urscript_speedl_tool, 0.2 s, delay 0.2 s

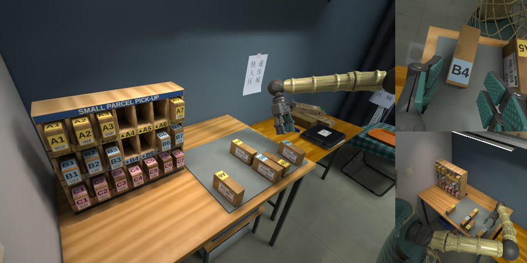R 489 500 884, 26 84 -48, -88 0 -47, 59. Base. Camera 649, 2 51 86, 100 -4 0

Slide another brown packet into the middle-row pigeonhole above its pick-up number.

speedl(in_tool([-0.073, 0.002, 0.109, 0.00, 0.00, 0.00]), a=5)
rq_move(120)
set_base([0.000, 0.000, 0.00])
